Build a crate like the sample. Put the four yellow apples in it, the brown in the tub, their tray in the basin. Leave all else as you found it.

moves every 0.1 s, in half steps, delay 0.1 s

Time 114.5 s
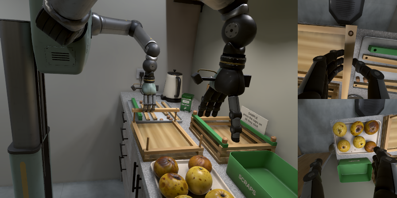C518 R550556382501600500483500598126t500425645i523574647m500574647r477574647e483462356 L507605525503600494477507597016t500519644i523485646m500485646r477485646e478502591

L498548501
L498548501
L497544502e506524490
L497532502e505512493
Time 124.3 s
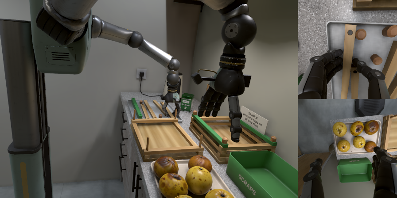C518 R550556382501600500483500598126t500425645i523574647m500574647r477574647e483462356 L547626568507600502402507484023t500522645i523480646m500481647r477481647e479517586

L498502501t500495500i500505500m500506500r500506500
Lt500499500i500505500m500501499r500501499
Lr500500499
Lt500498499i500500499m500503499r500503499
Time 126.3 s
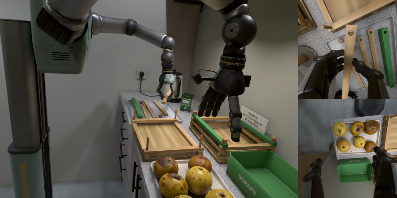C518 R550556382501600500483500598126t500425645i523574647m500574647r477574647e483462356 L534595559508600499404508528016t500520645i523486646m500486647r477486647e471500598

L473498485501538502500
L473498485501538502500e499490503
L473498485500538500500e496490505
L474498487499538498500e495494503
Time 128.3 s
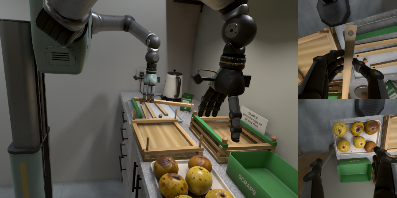C518 R550556382501600500483500598126t500425645i523574647m500574647r477574647e483462356 L508595542501600492516507598016t500520645i523486646m500486647r477486647e466495601

L476498481500538500500
L476498481499538498500
L477498483499536498500
L479498482500536500500
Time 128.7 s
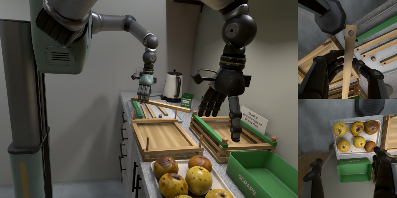C518 R550556382501600500483500598126t500425645i523574647m500574647r477574647e483462356 L503595537499600493543507590016t500520645i523486646m500486647r477486647e468495600

L478498478500538500500e521490479
L482498476500538500500
L486498476499538498500
L488500475499538498500
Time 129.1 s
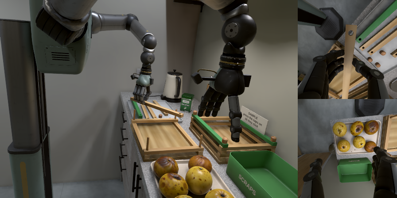C518 R550556382501600500483500598126t500425645i523574647m500574647r477574647e483462356 L500595532497600494567507574016t500520645i523486646m500486647r477486647e471493597

L490500474500538500500
L493498474500538500500
L499498473499536498500
L502498471499536498500
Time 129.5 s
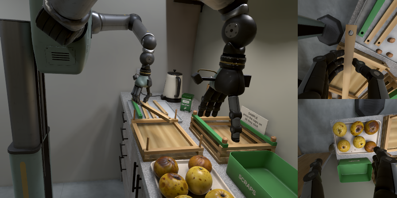C518 R550556382501600500483500599126t500425645i523574647m500574647r477574647e483462356 L498595527495600495583507555016t500520645i523486646m500486647r477486647e476493592

L504500466500536500500
L506500465500530500500
L503500477499516498500
L501498493499506498500
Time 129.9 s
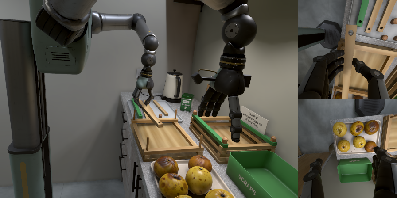C518 R550556382501600500483500598126t500425645i523574647m500574647r477574647e483462356 L500596519494600496595507530016t500520645i523486646m500486647r477486647e482493585

hold
Lt500475489i500512496m500514495r500517493
L497498502
hold
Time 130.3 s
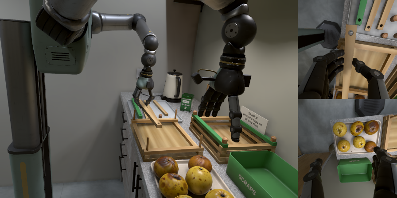C518 R550556382501600500483500598126t500425645i523574647m500574647r477574647e483462356 L500595519495600496595506529016t500520645i523486646m500486647r477486647e482493584

L498500485500502500500e512494484
L501504461500508500500
L499508445500512500500
L495514446
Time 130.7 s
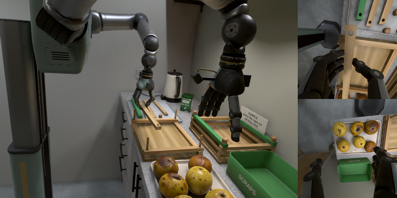C518 R550556382501600500483500599126t500425645i523574647m500574647r477574647e483462356 L500596513494600497597506525016t500520645i523486646m500486647r477486647e485492580

L493514458
L491510475
L492504491
hold
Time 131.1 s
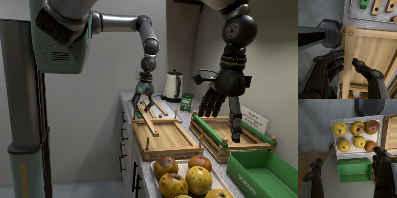C518 R550556382501600500483500599126t500425645i523574647m500574647r477574647e483462356 L499599505494600497597506524016t500520645i523486646m500486647r477486647e490495572

L497500502
hold
hold
hold
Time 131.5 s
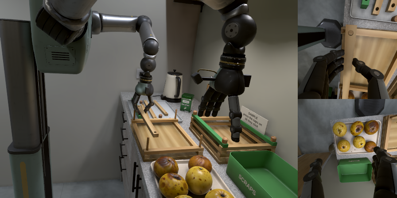C518 R550556382501600500483500598126t500425645i523574647m500574647r477574647e483462356 L499599505494600497597506524016t500520645i523486646m500486647r477486647e490495572

hold
hold
L487496501500502500500
L477496499500504500500
L473496497
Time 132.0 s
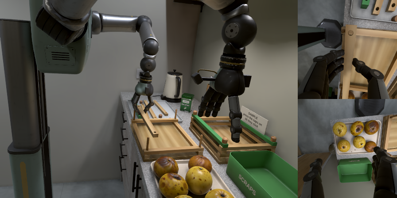C518 R550556382501600500483500599126t500425645i523574647m500574647r477574647e483462356 L498599505494600497597507523016t500520645i523486646m500486647r477486647e490495572

L474498499
L481500499r500517492
L491502500
L497506502
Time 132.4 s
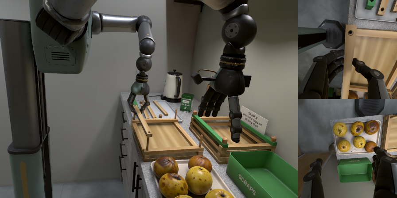C518 R550556382501600500483500598126t500425645i523574647m500574647r477574647e483462356 L494599504494600497597506522016t500520645i523486646m500486647r477486647e490496572

L498508501
L498508501
L497508502
hold
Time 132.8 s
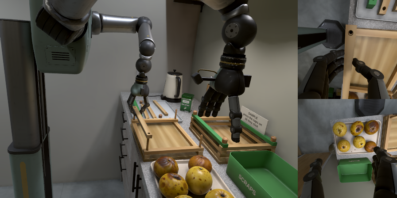C518 R550556382501600500483500599126t500425645i523574647m500574647r477574647e483462356 L494601504494600497597506522016t500520645i523486646m500486647r477486646e491497571

L497500502
hold
hold
L498502501500500500500
L498506501503500501500
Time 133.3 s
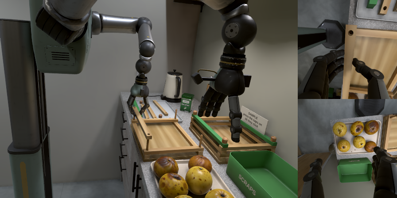C518 R550556382501600500483500598126t500425645i523574647m500574647r477574647e483462356 L494602504494600497597506522016t500520645i523486646m500486647r477486646e491498571

L498520501
L498534501
L497544502e506524490
L497548502
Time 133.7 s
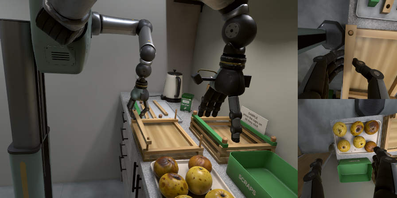C518 R550556382501600500483500599126t500425645i523574647m500574647r477574647e483462356 L494607504493600499597507522016t500520645i523486646m500486647r477486646e492501570

L498538501
L498524501
L497510502
L497502502
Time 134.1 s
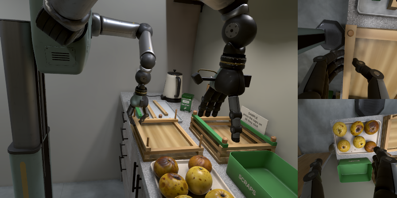C518 R550556382501600500483500598126t500425645i523574647m500574647r477574647e483462356 L494615504493600499597507522016t500520645i523486646m500486647r477487646e492506568

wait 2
Lt500487495i500506498m500507498r500509496
L498496501t500499500i500501500m500501500r500501500
Lt500501500i500499500m500499500r500499500
hold
Lt500500499i500499500m500499500r500499500
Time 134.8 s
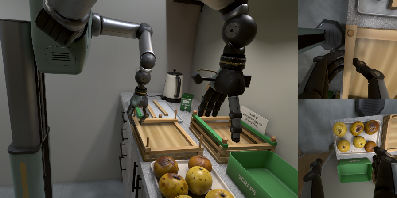C518 R550556382501600500483500599126t500425645i523574647m500574647r477574647e483462356 L494615504494600499597507522019t500522645i523485646m500485647r477485647e492506568

L497494502i500499500m500499500r500499500
L497474502t500504500i500495500m500495500r500495500
L498448505t500508500i500492500m500490500r500491500
L499424519i500492500
